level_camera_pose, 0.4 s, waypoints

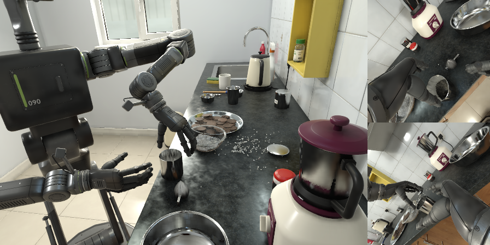R -173 402 603, 65 0 76, 76 0 -65, 96, tips 15 -11 124, 22 104 124, 4 104 126, -12 105 122, -28 102 104. L -55 395 652, 1 100 0, -88 1 48, 96, tips 15 10 124, 21 -102 125, 4 -103 125, -13 -104 122, -28 -100 104. Camera 1410, -3 42 91, 100 6 0
R457600401565500576576500435096t500500500i500500500m500500500r500500500l500500500 L486599413501600500412501548096t500500500i500500500m500500500r500500500l500500500

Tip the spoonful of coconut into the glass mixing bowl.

R457601401565500576576500435096l500502500 L519593414501600500402501520096t500499501i500498500m500501500r500501500l500498499
